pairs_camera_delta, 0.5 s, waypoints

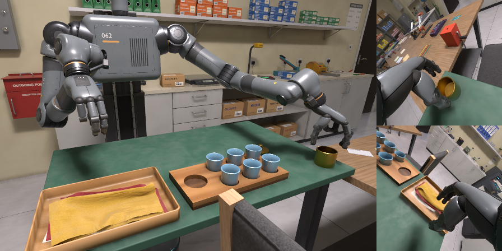R -251 -1 600, -1 94 34, 56 28 -78, 61, tips 17 8 124, 27 85 125, 6 86 125, -13 40 67. L 472 56 742, 0 94 33, -98 -6 18, 76, tips 16 -1 124, 28 -93 125, 6 -93 125, -13 -40 67. Base. Camera 381, 1 -94 -34

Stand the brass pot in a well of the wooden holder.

R: position x=+0 y=+0 z=+0 grip=+1 thumb thumb_x=+0 thumb_y=+0 thumb_z=+0 index index_x=+0 index_y=+0 index_z=+0 middle middle_x=+0 middle_y=+0 middle_z=+0 ring ring_x=+0 ring_y=+0 ring_z=+0 | L: position x=-1 y=+32 z=+10 rotation rx=+0.5 ry=+0.1 rz=-0.2 grip=+1 thumb thumb_x=+0 thumb_y=+0 thumb_z=+0 index index_x=+0 index_y=+0 index_z=+0 middle middle_x=+0 middle_y=+0 middle_z=+0 ring ring_x=+0 ring_y=+0 ring_z=+0
